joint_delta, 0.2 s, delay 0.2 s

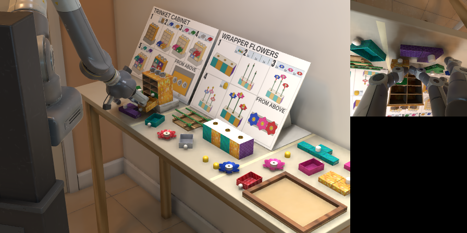R joints -23 50 -26 130 19 -39 -50, 600 -106 848, 61 -31 -73, 46 89 1, 0, tips 0 -11 175, 30 97 175, 0 8 177, -30 97 175. Torso joints 813. Base. Camera -1094 -684 1680, 86 23 -45, 25 -97 -2

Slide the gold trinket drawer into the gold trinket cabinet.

R526474508466444618482500t500507497i500498501m500489495r500498501 B500500500
